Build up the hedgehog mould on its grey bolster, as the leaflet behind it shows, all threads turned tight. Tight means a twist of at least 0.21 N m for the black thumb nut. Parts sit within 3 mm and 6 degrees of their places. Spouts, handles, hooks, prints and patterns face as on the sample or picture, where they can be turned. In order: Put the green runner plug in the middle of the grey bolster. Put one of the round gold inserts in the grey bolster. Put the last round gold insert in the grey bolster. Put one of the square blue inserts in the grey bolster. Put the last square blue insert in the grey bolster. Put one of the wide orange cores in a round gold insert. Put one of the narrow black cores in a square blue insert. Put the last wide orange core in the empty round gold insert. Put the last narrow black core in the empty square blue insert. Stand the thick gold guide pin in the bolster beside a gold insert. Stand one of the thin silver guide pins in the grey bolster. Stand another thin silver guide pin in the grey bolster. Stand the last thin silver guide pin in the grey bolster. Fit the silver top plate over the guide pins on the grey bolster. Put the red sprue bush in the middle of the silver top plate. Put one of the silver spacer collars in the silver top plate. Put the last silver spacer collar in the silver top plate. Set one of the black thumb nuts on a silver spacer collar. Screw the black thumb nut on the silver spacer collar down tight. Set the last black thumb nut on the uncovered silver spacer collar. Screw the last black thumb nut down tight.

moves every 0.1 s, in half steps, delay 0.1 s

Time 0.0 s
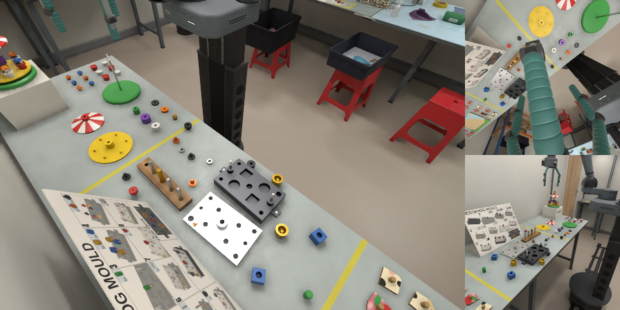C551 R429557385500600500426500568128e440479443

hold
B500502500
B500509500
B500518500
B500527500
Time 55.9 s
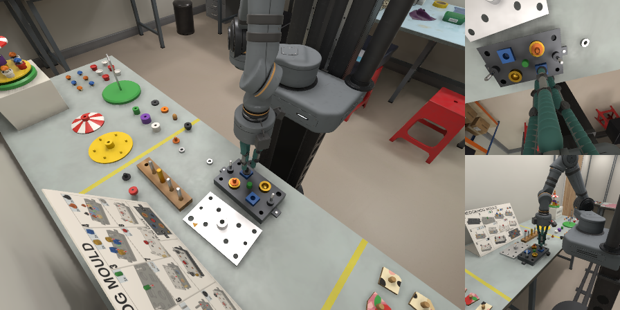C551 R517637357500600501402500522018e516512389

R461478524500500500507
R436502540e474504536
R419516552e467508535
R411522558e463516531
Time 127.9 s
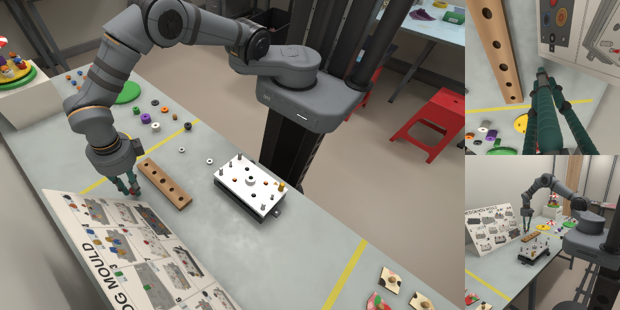C551 R431651339499600500495500400024e468543374

R573458504500514500500
R593466506501516498500
R603472506501516498500
R604476508501516498500
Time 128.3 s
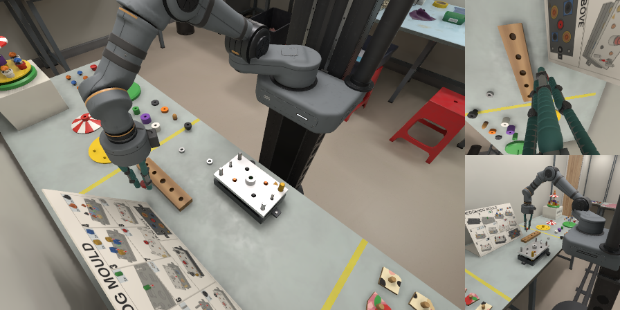C551 R447643341499600499484499401024e479530377

R605478506501516496500e558466518
R605478506501516496500e556468514
R607478508503518497500e561464515
R605478506501518498500
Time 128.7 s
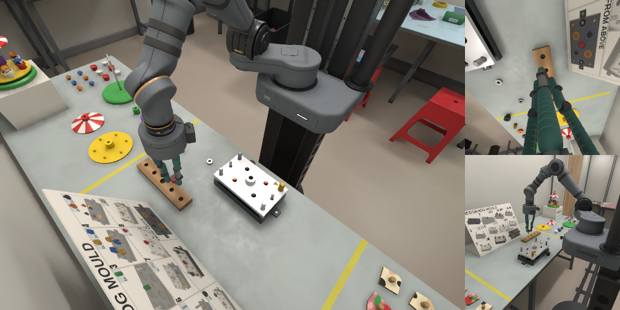C551 R470638342499600500472499404024e493522380

R605478506501516498500
R605478506500516497500
R605478506501516496500
R607478505501516496500
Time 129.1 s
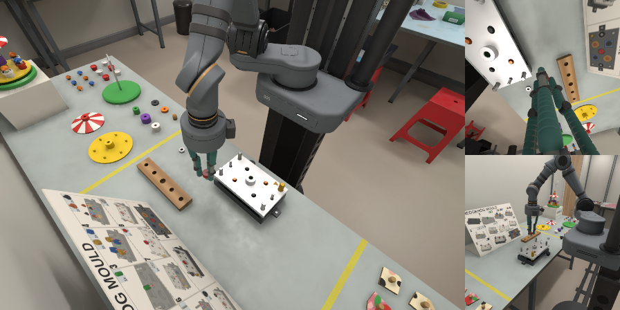C551 R493633344499600500460499408024e506516384

R604478505501516498500
R595484506501516498500
R584494504503514497500
R554512502503508497500
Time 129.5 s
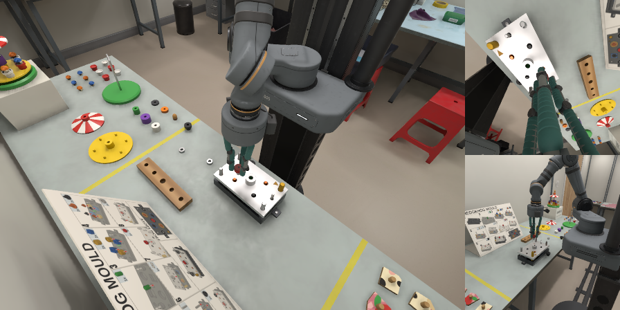C551 R514629345499600500449499414024e515512386

R524522500500504497500
R506518500
hold
R500500500
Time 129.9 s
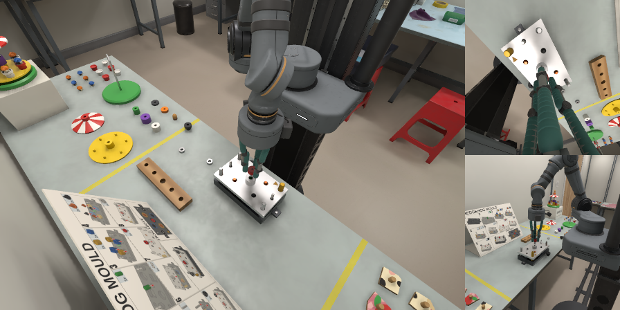C551 R520632346500600500447500415024e516514384

hold
hold
hold
R500502500
R500506497502502501500
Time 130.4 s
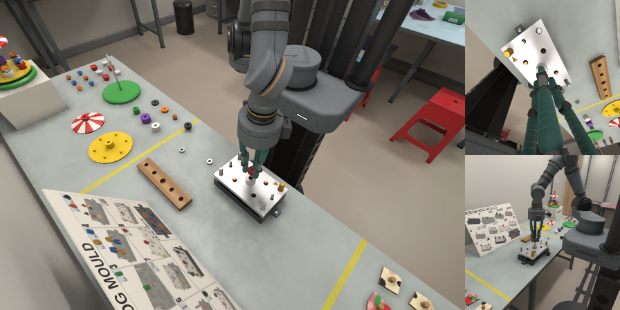C551 R520632345500600500447500415024e516514384

R500510497
R500510497
R500508500
R500508500
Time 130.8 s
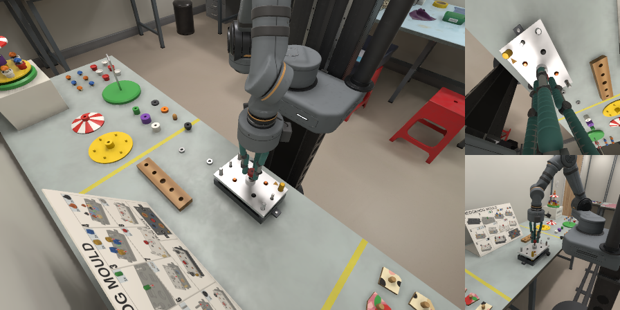C551 R520634345500600501446501416024e517515382

R500510500
R500510500
R500510500
R500510500
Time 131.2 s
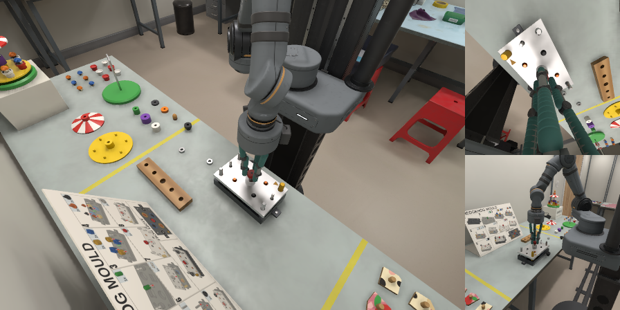C551 R520637345500600501446501416024e517516380

R500510500
R500510500
R499508502
R499508502
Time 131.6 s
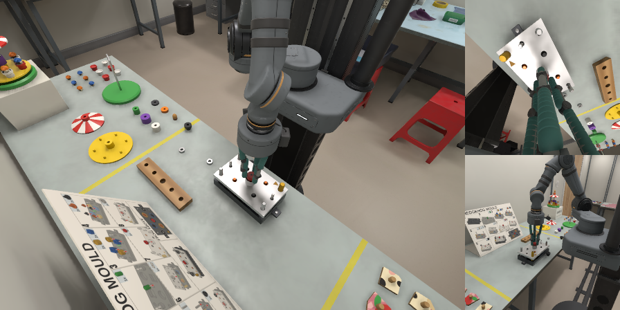C551 R520639345500600501446501416024e517517379

R500508500
hold
hold
R500500500500498500510
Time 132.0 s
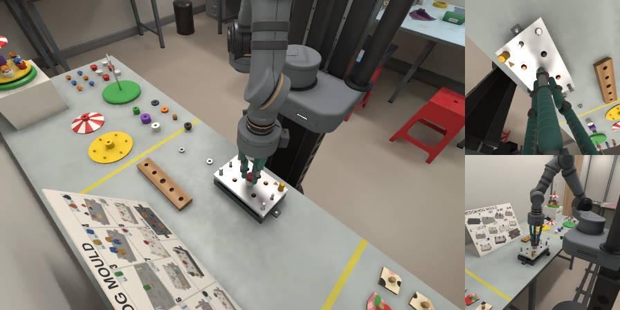C551 R519639345500600500446500416024e517517378

R500498500500498500508
R500496500
hold
hold
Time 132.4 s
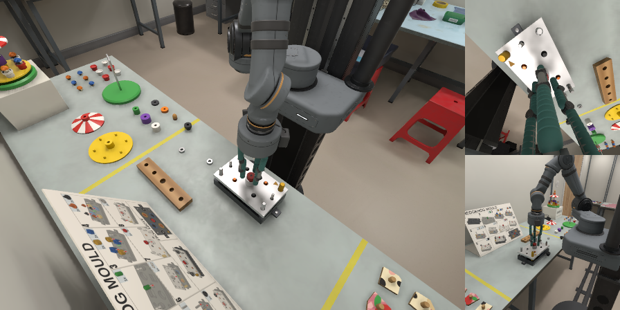C551 R519639345500600501446500416035e517517379

hold
hold
hold
R499482502500502500500
R495466503500504500503
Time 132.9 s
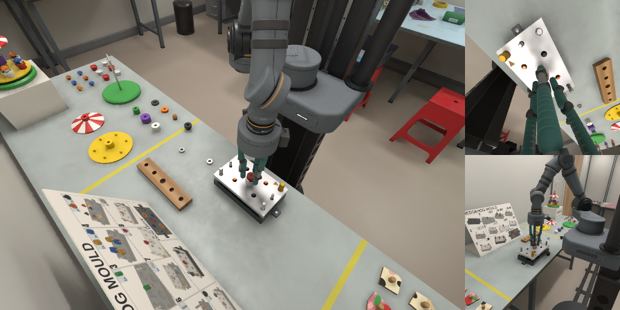C551 R519639345500600501446500416033e517516380

R479466519500510500500
R459478536500516500500
R439492553500522500500
R427504564500526500500
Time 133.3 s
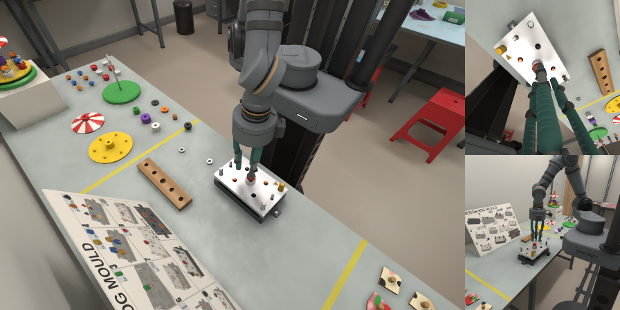C551 R513632350500600500439500421036e513512389

R423512565500526500500
R423518565502526501500e465504538
R427530561502526501500e462514526
R433546556502528501500e458524509
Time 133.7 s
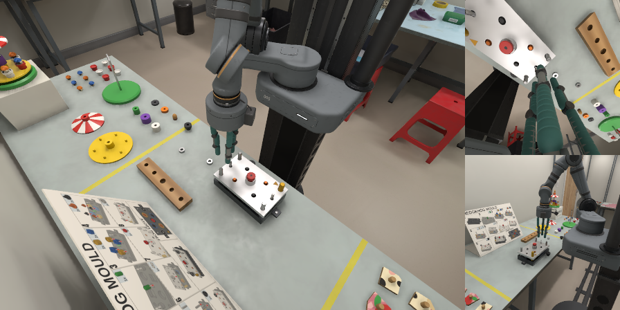C551 R496636364500600500424500434036e505514397

R448566545502528501500e455536485
R465580531500526503500
R481572516499518502500
R493552505499512502500
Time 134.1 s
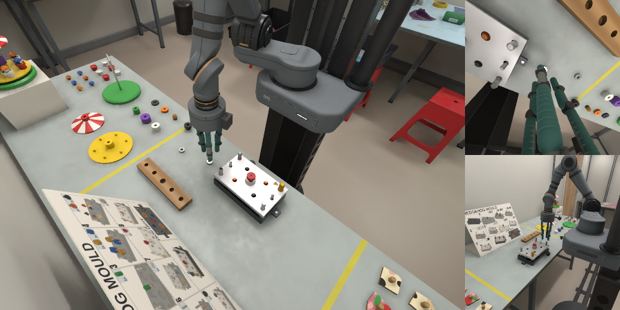C551 R486650373500600501413500451036e496523392

R500526500
hold
hold
hold
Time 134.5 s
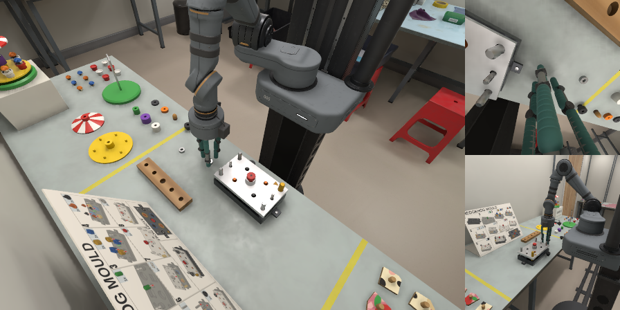C551 R486655373500600500411500454036e495525390

R498516499
R498528499501500498477
R498524499
R498510499
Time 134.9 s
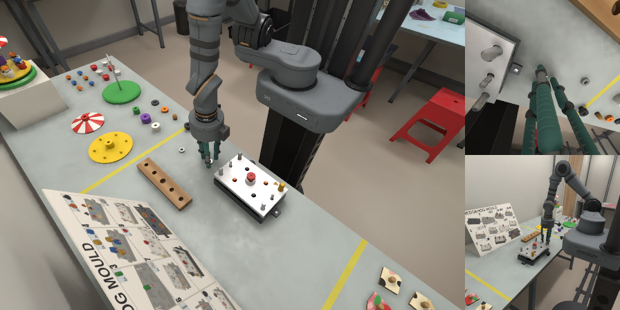C551 R486659373500600501411501454034e493529387

R502502501
hold
hold
hold
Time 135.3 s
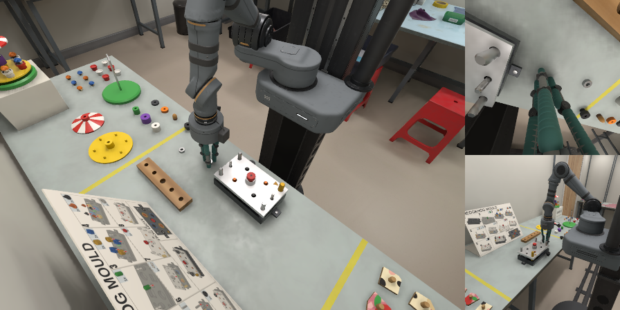C551 R486660373500600501411500454020e493529387

R501480498500504500500
R507458495500506500490
R522436484500512500500
R538424472500518500500
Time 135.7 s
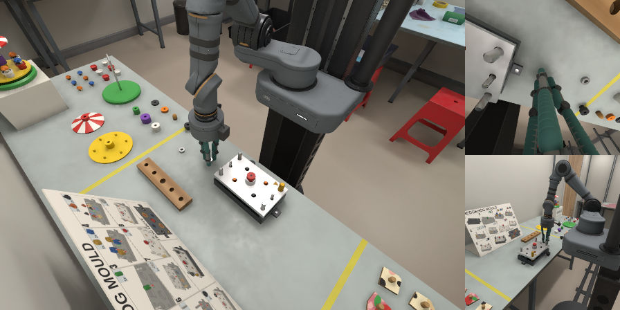C551 R487654372500600500410500457020e497522390

R550420461500520500500
R556426456501520498500
R555434458501520498500
R550444464501518498500
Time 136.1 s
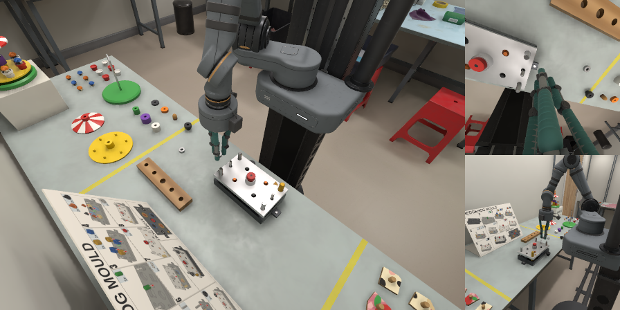C551 R498637364499600500404499471020e508513396

R535474475500512500500
R520506486500506500500
R509526492
R503532497
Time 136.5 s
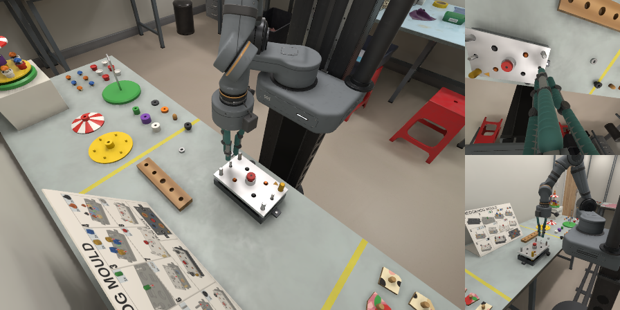C551 R504633359499600501402499478020e510513393

R500522500
hold
hold
hold
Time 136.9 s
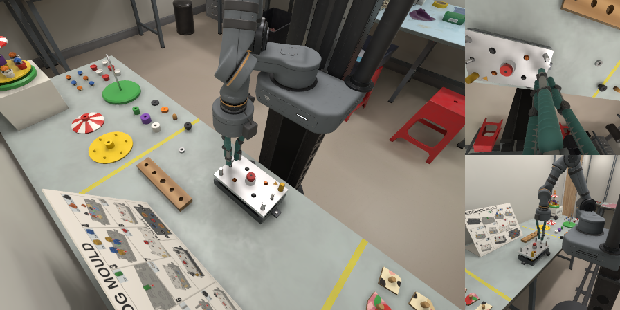C551 R504637359499600500402499478020e510514391

R500504500e502506504
R500508500498500499500
R502508501
R500508500
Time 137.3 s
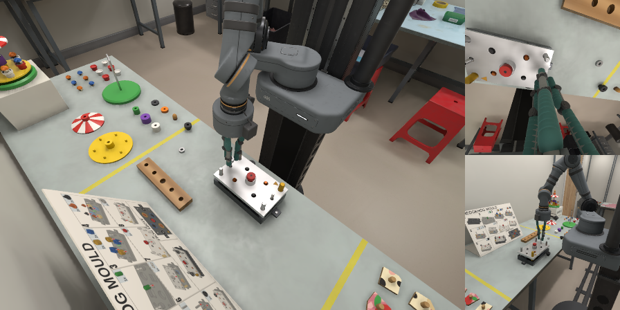C551 R504638359500600500402500478020e510515392

R501510498
R501510498
R500510500
R500510500
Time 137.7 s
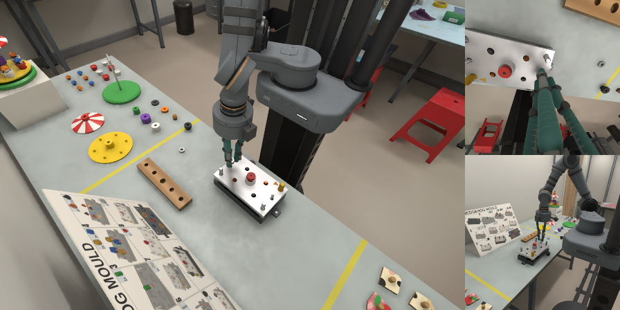C551 R504640359500600500402500478020e509516390

R500510500
R500510500
R500510500
R498508499
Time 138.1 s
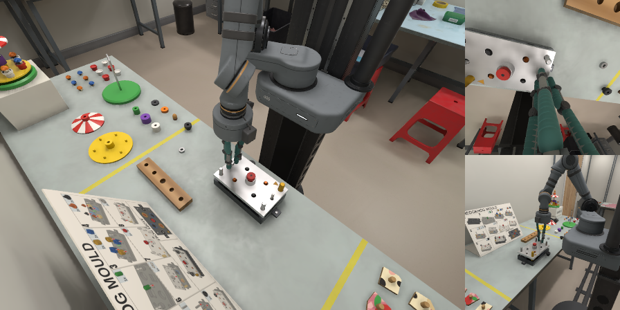C551 R504642359500600500402500478020e509517388

R500508500
R500510500
R501510498
R500510497
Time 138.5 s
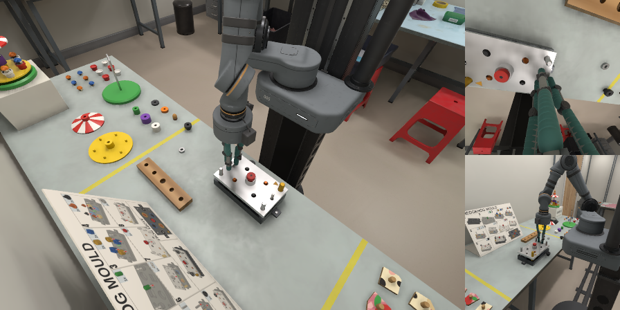C551 R504645360500600500402500478020e509519386

hold
hold
R500500500500500500510
R500498500500500500508
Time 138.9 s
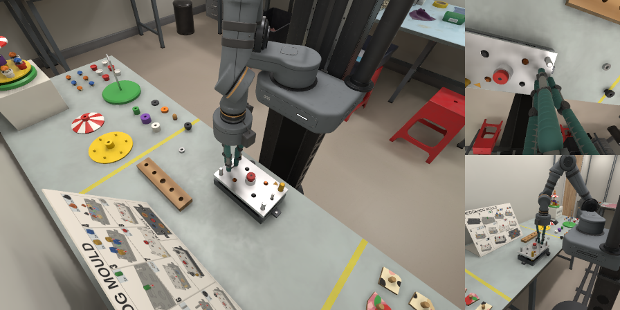C551 R504645360500600500402500478020e509519386

hold
R500498500
hold
hold
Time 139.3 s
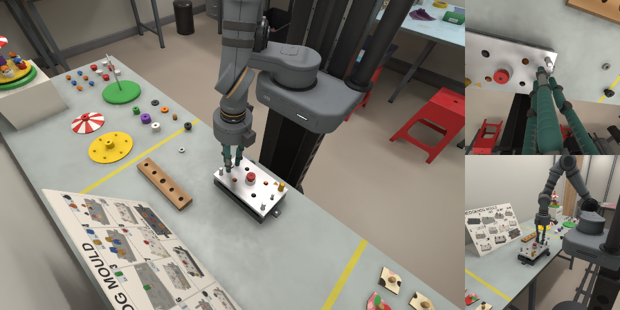C551 R504645359500600500402500478028e509519386

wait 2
R500480500
R500458500
R499448502
R492452506500500500508
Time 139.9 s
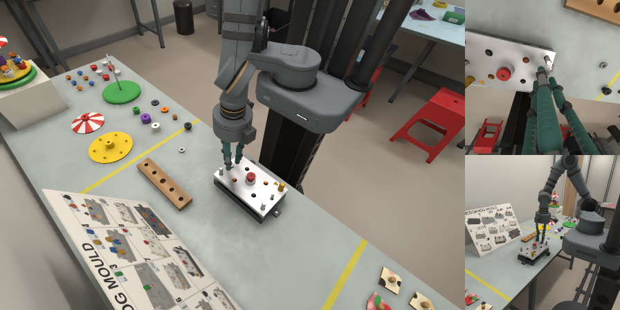C551 R504639359500600500402500478028e510514392

R470476516500502500500
R446502532
R427522545503504500500
R417530550502506501500
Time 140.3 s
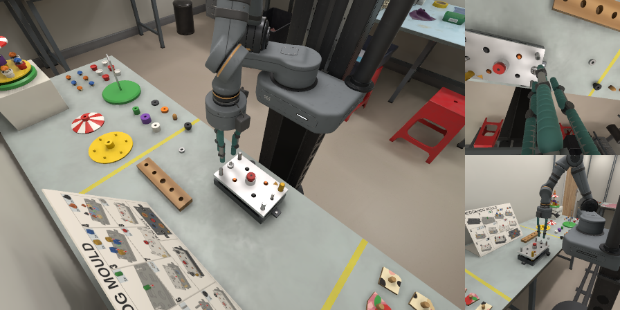C551 R496635364500600500402500479036e505514397

R413532552
R413530552500504500500
R412530553502506501500
R413532552500506503500
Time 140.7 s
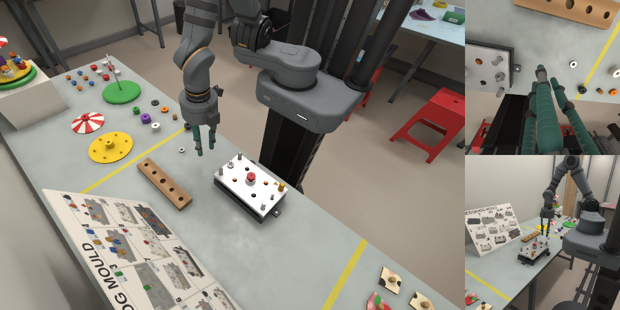C551 R478642375501600500401501483036e492518400

R419536549500504503500e446532522
R428542544500504503500e449538519
R452544528
R478542513500502503500
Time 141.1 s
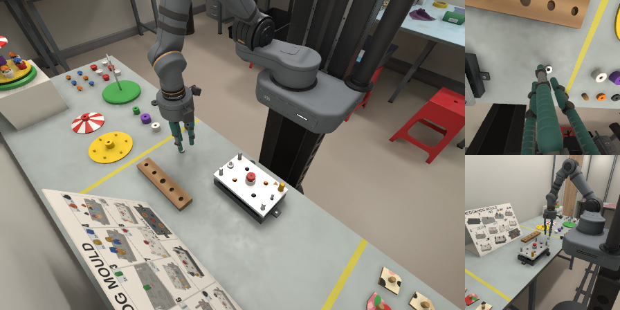C551 R461651385501600500401501486036e481526404

R493526502
R498508499
hold
hold
